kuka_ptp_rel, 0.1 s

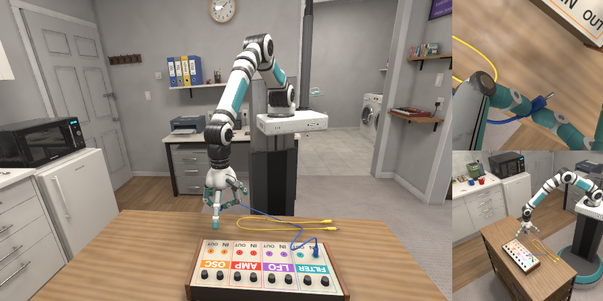R joints 37 49 85 2 42 85, 565 -372 93, 6 -2 -100, -55 -84 -2, 71, tips 0 -7 130, 112 -36 129, 5 13 133, -65 89 133, -110 -36 130. Torso joints 788. Base. Camera 1172 -397 505, -94 7 -33, 10 99 -7

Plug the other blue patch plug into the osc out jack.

PTP_REL {A1 -0.02, A2 -0.11, A3 -0.06, A4 0.37, A5 -0.12, A6 -7.71}
GRIP(56.3)
